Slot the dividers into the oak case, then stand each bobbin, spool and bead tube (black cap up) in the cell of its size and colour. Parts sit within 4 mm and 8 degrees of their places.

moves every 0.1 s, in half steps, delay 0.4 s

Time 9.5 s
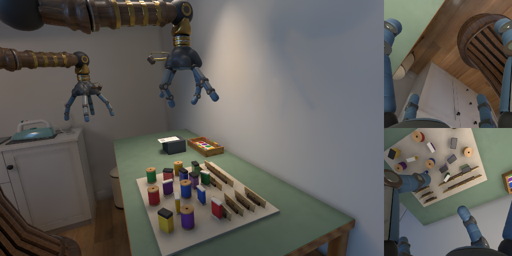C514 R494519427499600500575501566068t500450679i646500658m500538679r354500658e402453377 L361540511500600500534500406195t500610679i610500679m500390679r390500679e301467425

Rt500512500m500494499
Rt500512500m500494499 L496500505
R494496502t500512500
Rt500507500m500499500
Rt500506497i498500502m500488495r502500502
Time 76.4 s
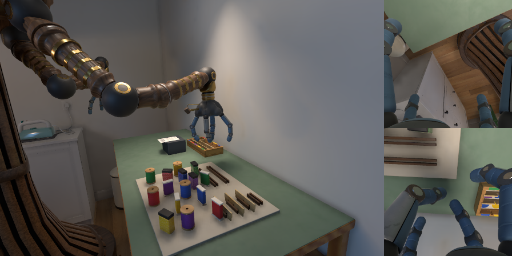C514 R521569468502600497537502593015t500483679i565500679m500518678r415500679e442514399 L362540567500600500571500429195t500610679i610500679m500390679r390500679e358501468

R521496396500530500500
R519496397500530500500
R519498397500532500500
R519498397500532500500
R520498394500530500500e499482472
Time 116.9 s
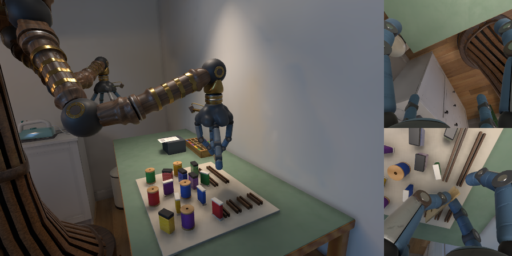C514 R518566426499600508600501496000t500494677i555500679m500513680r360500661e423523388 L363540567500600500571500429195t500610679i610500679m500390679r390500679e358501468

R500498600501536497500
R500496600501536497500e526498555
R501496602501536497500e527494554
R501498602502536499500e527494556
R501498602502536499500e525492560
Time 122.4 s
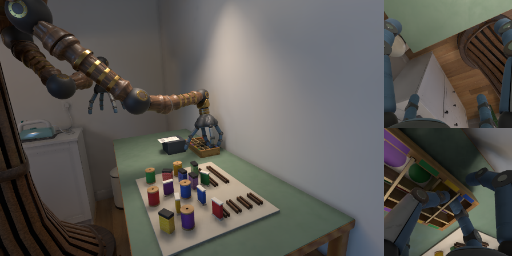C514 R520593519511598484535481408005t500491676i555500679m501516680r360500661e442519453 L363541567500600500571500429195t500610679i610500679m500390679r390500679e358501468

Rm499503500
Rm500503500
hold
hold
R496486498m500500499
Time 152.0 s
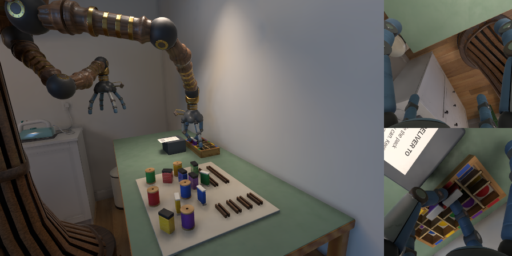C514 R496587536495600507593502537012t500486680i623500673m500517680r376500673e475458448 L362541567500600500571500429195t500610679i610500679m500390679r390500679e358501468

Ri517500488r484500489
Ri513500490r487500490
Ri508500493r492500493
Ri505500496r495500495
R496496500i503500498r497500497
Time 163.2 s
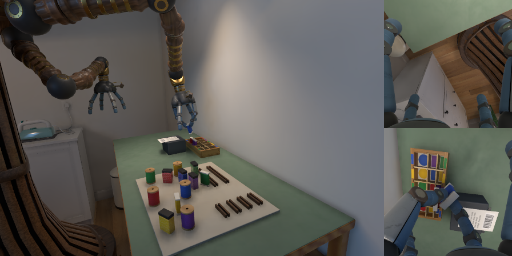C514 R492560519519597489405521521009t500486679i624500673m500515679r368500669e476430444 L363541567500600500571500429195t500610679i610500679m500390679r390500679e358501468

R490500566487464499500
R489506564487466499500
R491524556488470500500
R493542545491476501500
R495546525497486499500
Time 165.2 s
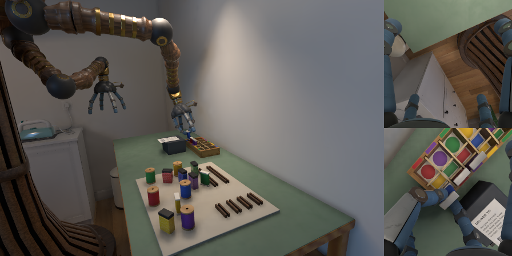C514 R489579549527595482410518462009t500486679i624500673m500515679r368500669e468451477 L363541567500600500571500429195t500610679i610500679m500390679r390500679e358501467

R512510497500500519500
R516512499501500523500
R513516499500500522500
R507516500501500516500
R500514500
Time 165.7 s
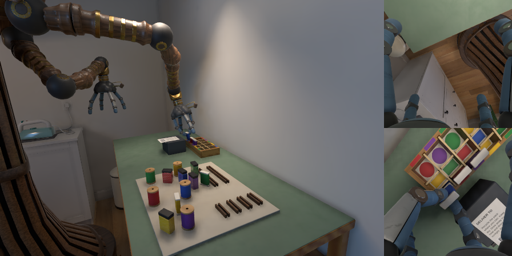C514 R489581549524596483409515462009t500486679i624500673m500516679r368500669e468456475 L363540567500600500571500429195t500610679i610500679m500390679r390500679e358501467

R498508501
hold
hold
R497498499
hold
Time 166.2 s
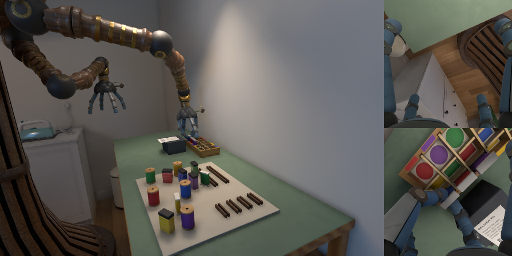C514 R491586549507598483408500462009t500486679i624500673m500515679r368500669e467464474 L363541567500600500571500429195t500610679i610500679m500390679r390500679e358501467

Rt500504498m500493496r499500499
Rt500501499m500498499
R496496500t500499500m500501500r499500500
Rt500499500m500502500r498500499
R497496499t500498500m500502500
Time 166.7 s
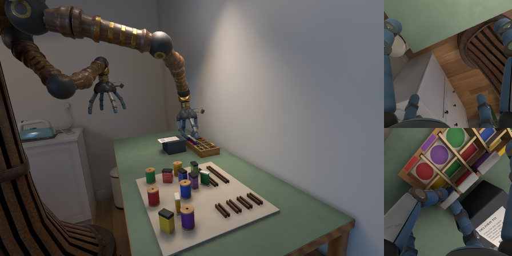C514 R492587549508598483408500462009t500486679i624500673m500515679r368500669e467464474 L362541567500600500571500429195t500610679i610500679m500390679r390500679e358501467

Rt500498500m500502500
Rt500494500i504500498m500505500r497500498
Ri512500492r492500494
Ri515500490r491500493
Ri514500490m500501500r490500492
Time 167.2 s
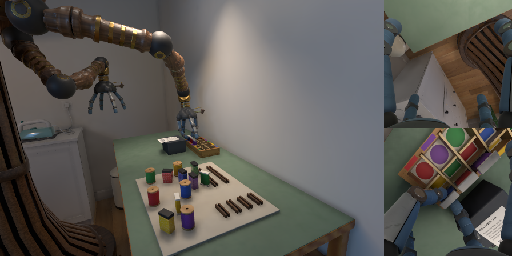C514 R491587549508598483408500462013t500484679i624500673m500517680r368500669e467464473 L362541567500600500571500429195t500610679i610500679m500390679r390500679e358501467

Rt500499499i510500493r494500495
Ri507500495r495500495
R497496499i505500496
Rr497500497
R497492499r497500497
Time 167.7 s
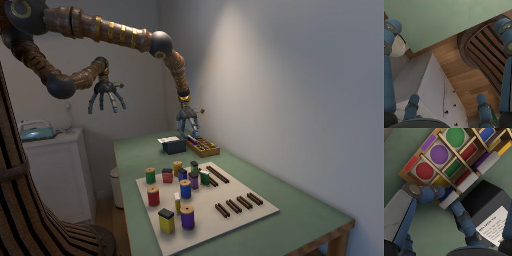C514 R491587549508598483408500462024t500479679i639500663m500522679r358500662e467464473 L363541567500600500571500429195t500610679i610500679m500390679r390500679e358501467

R497478499r497500497
R497464499r497500497e504480500
R497452499498500501500r497500497e504472500
R497444499r497500497e506470498
R497438495500502500500r494500495e510466489
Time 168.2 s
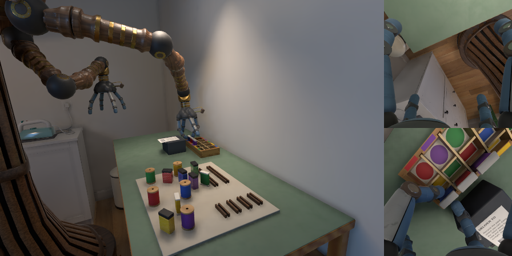C514 R491586549508598483408500462024t500478678i645500658m500522679r358500661e468463473 L363541567500600500571500429195t500610679i610500679m500390679r390500679e358501467

R497438488502508499500e512464478
R497448466503520498500e516466461
R496464446505530497500
R496480438505534497500
R495492437505536497500
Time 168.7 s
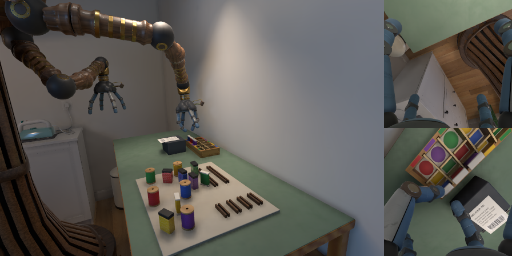C514 R491572549508598483407501463024t500478678i646500658m500522679r359500662e471452469 L362540567500600500571500429195t500610679i610500679m500390679r390500679e358501467

R495496437505536497500e510490439
R495498437505536497500e508490435
R495498437506536498500e507492436
R494500435506536498500
R495498437505536497500
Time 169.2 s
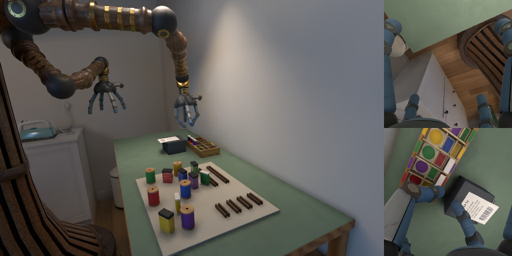C514 R491565533507599486400506492024t500478678i646500658m500522679r354500658e476445450 L363540567500600500571500429195t500610679i610500679m500390679r390500679e358501467

R495498437505536497500
R495498437504536500500
R495498437504536500500
R495498437506536498500e493496438
R495498437506536498500e492492439
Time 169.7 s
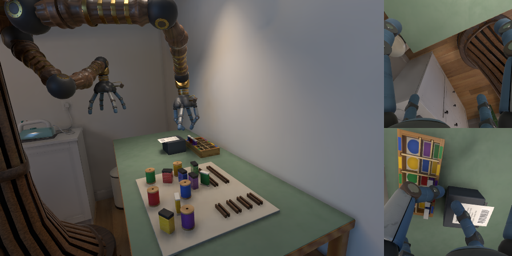C514 R490565518506599490403508524024t500478678i646500658m500522679r354500658e477443435 L363540567500600500571500429195t500610679i610500679m500390679r390500679e358501468

R495498437504536500500
R493498438504536500500
R495496437504536500500
R494498435504536500500
R495498437504536500500
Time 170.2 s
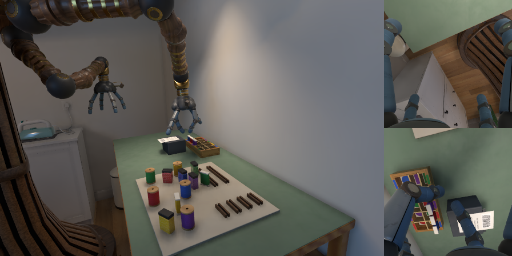C514 R490565500504600494418507556024t500478678i646500658m500522679r354500658e475441416 L362541567500600500571500429195t500610679i610500679m500390679r390500679e358501468

R495498437506536501500e478498440
R495498437504536502500
R495498437504536502500
R495498437506536501500
R495498437506536501500
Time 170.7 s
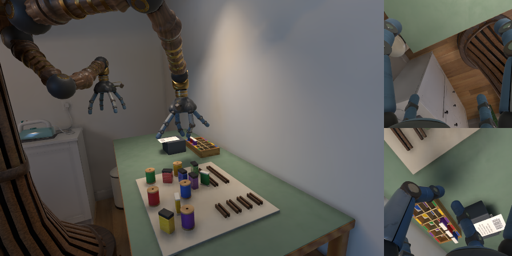C514 R489565483503600497442504582024t500478678i646500658m500522679r354500658e470441397 L363540567500600500571500429195t500610679i610500679m500390679r390500679e358501468

R495498437504536502500
R495498437504536502500
R495498437504536502500e466498451
R495498437504536502500e464496452
R495496437504536502500
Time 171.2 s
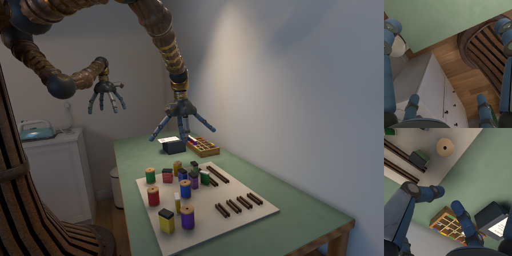C514 R488565464501600502478498597024t500478678i646500658m500522679r354500658e460441375 L362540567500600500571500429195t500610679i610500679m500390679r390500679e358501468

R495498437502536503500
R495498437502536503500
R495498437504536502500
R493498438505536504500
R493498438503536505500
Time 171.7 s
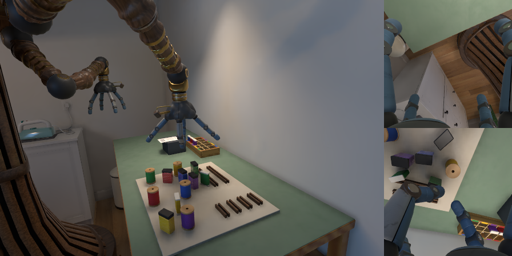C514 R488565448500600505509495599024t500478678i646500658m500522679r354500658e451440363 L362541567500600500571500429195t500610679i610500679m500390679r390500679e358501468

R495498437503536505500e457498463
R495498437503536505500
R497498436503536505500
R495498437503534505500e460498471
R495498437503534505500e475474483 Le500498496
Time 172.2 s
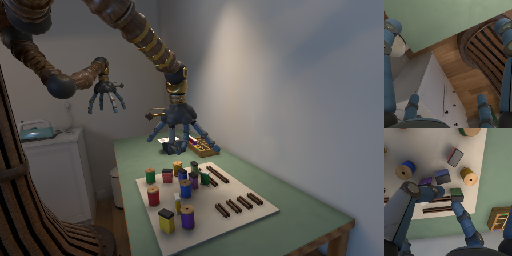C514 R487565429499600509547492588024t500478678i646500658m500522679r354500658e435441347 L362540567500600500571500429195t500610679i610500679m500390679r390500679e358501468

R495498437503536505500e481466489
R495498437502536506500e486460493
R493496438502536506500e492452498
R495496437502536506500e498448504
R495500437503536508500e498460504
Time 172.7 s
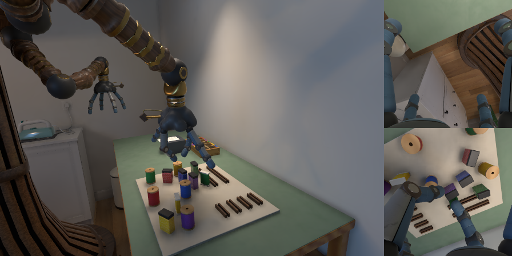C514 R487565413498599513572492569024t500478678i646500658m500522679r354500658e427438341 L362540567500600500571500429195t500610679i610500679m500390679r390500679e358501468

R497506436503536508500e496476500
R495518441503534505500e497492499
R495542456502524503500e504520500
R495560474500514504500
R496556491
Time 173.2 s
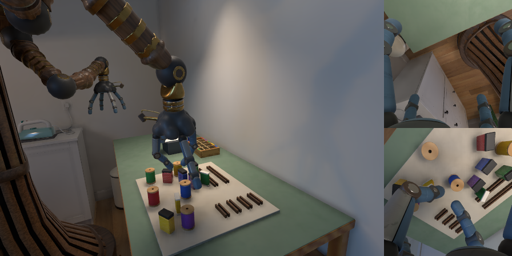C514 R486565395497599516592497540024t500478678i646500658m500522679r354500658e424425341 L362541567500600500571500429195t500610679i610500679m500390679r390500679e359501468

R497540499
R496520500
hold
hold
hold
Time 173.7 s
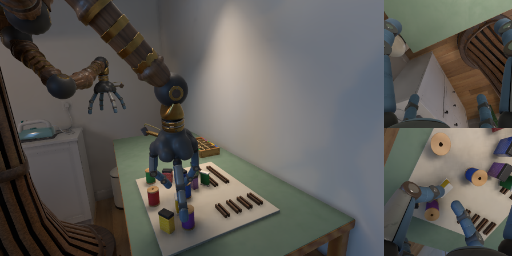C514 R486578385495598519598500521024t500478678i646500658m500522679r354500658e425433340 L363540567500600500571500429195t500610679i610500679m500390679r390500679e359501468

R498510501
R498520501
R498524501e512522507
R498522501
R498520501
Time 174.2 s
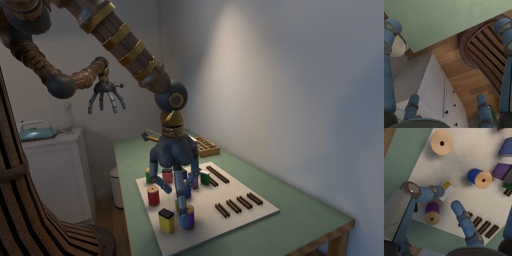C514 R485580385496598519598500521024t500478678i646500658m500522679r354500658e425433340 L362541567500600500571500429195t500610679i610500679m500390679r390500679e359501468

R497516499
R496510500
hold
hold
hold
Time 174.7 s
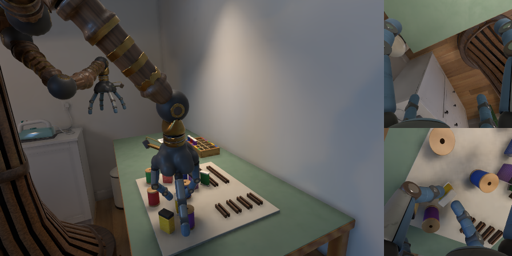C514 R486586385496598519598500521024t500478678i646500658m500522679r354500658e427438341 L363540567500600500571500429195t500610679i610500679m500390679r390500679e359501468

Rt500504500m500494499
hold
Rt500504500m500494499
Rt500504500m500495500
Rt500504500m500495500
Rt500504500m500495500
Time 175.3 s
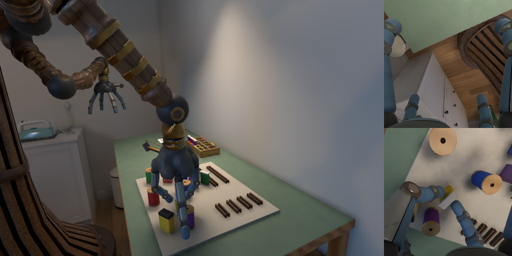C514 R485588385496598519598500521023t500479679i646500658m500521679r354500658e427439341 L362541567500600500571500429195t500610679i610500679m500390679r390500679e359501468

Rt500501499m500497498
Rt500504497i495500504m500493495r503500503
R497490499i492500506r507500506
R497474499t500506497i492500506m500493496r509500507
R497458499t500505498i492500506m500493497r508500506
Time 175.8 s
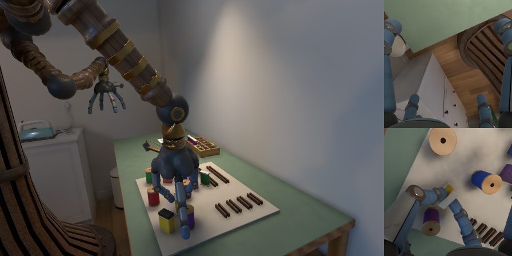C514 R485588385496598519598500521011t500484679i646500658m500514680r354500658e427439341 L362540567500600500571500429195t500610679i610500679m500390679r390500679e359501468

R497448499i493500505r507500505e493466497
R498442501i493500505r508500505e491462497
R498440501i493500505r508500505e488464496
R497440502i493500504r507500505e490460499
R498438504i493500504r507500504e496454505
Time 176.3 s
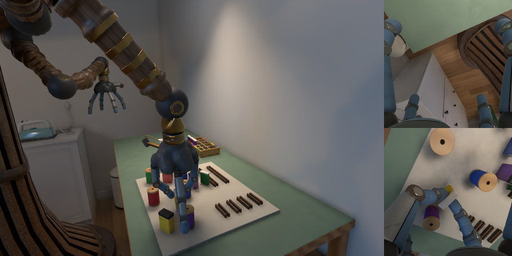C514 R485583385496598518598500521010t500484678i637500664m500514678r363500665e426436341 L363541567500600500571500429195t500610679i610500679m500390679r390500679e359501468

R503444527e509458513
R510452560501498502500i497500502r502500501e528468525
R513468587500496504500r501500500e551484539
R513484598499496506500e559496543
R515494605500496504500e565510549
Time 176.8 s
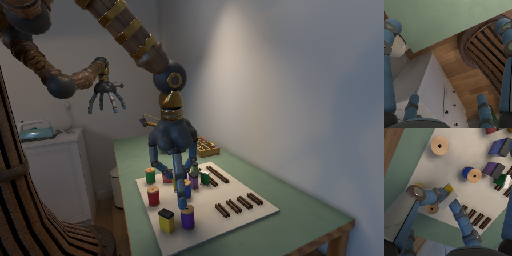C514 R485567385496598518598500521010t500484679i627500671m500514679r373500672e423422341 L362540567500600500571500429195t500610679i610500679m500390679r390500679e359501468

R517496603502496506500e564512551
R514498603502496506500
R514498603500496504500
R514498603502494503500e561520561
R515496605502494503500e552534552
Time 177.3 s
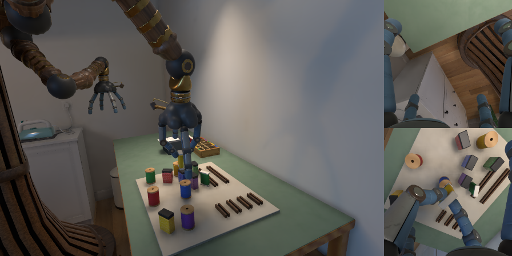C514 R489560408492598518597503524010t500484679i624500673m500514679r377500673e436416351 L363541567500600500571500429195t500610679i610500679m500390679r390500679e358501468

R515496605500496504500e545550545
R516498602499496503500
R514498603501496502500
R516498602502496503500
R514498603500496504500e546530575
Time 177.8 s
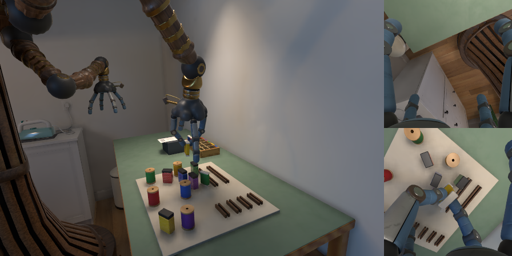C514 R494560440486597518595509529010t500484679i624500673m500514679r377500673e454423369 L362541567500600500571500429195t500610679i610500679m500390679r390500679e358501468

R515496605502496503500e544526579
R514498603502496503500e538530578
R514498603502496503500e535534580
R514498603502496503500e533532588
R516496602502496503500e529532589 Le500498500
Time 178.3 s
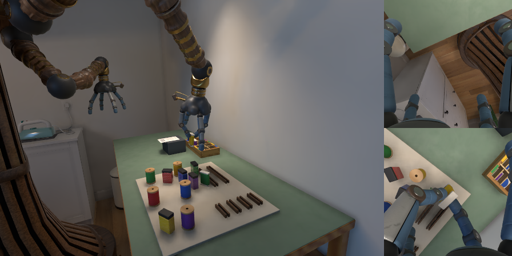C514 R499560469481597518594513532010t500484679i624500673m500514679r377500673e466430388 L363540567500600500571500429195t500610679i610500679m500390679r390500679e358501468

R516498602499496503500
R515500605501496502500
R510518593502498503500
R509536573501498502500
R505546544500498500500e503548560
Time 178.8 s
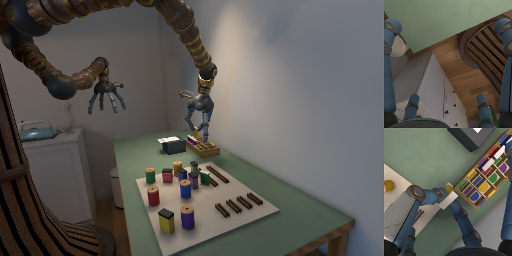C514 R504560497475595518592517536010t500484679i624500673m500514679r377500673e474438412 L363540567500600500571500429195t500610679i610500679m500390679r390500679e358501468

R502542518e501534538
R498526501
R496510498
hold
R497496499500500500500
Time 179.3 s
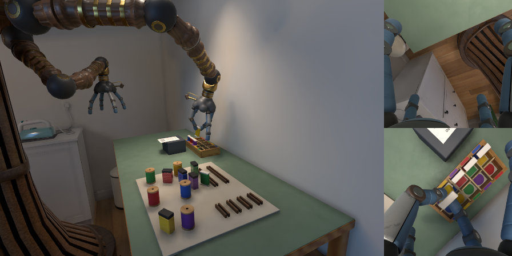C514 R506567517472594517590520539010t500484679i624500673m500514679r377500673e476449428 L363541567500600500571500429195t500610679i610500679m500390679r390500679e358501468

hold
hold
R498514501
R498530501500498500500
R497536499
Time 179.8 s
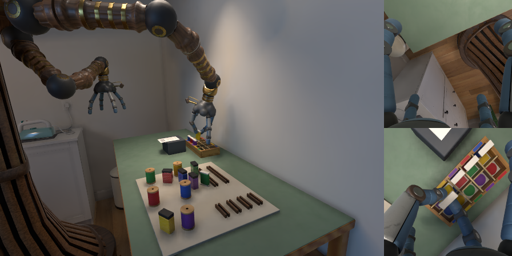C514 R507571517472595517590519538010t500484679i624500673m500514679r377500673e476451429 L362540567500600500571500429195t500610679i610500679m500390679r390500679e358501468

R499532498
R501520497
R501510497
R502504499
R502502499
